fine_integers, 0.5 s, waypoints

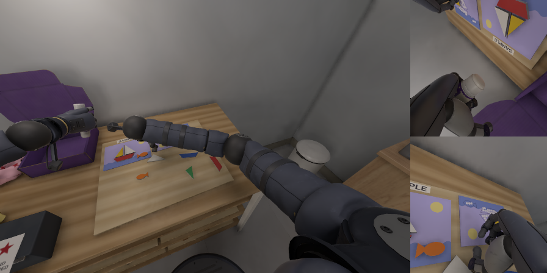R 604 27 43, -1 0 -100, 89 -47 -1, 9, tips 17 30 106, 18 63 108, 6 44 74, -10 40 66, -22 39 59. L 697 276 176, 86 40 -32, -32 91 28, 9, tips 15 -12 124, 19 -37 68, 5 -35 67, -9 -32 62, -28 -85 109. Base. Camera 128 -25 534, 67 -22 -71, -32 -95 0
60400,2733,4257,-26839,-16214,111,887,1718,2954,10628,1768,6321,10777,628,4360,7447,-989,4037,6612,-2171,3914,5943,69735,27613,17594,-1298,19189,4981,909,1525,-1184,12424,1944,-3671,6849,526,-3516,6743,-929,-3234,6220,-2761,-8455,10930,0,0,0

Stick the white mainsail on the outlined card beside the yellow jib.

57072,5834,2620,-23693,-20703,49,3319,1544,1339,10917,1577,8002,11015,620,4363,7478,-1008,4046,6643,-2151,3915,5947,69707,27596,17625,-1298,19195,4982,1219,1527,-1213,12424,1983,-3975,6435,540,-3883,6246,-932,-3582,5745,-2758,-8536,10928,0,0,3
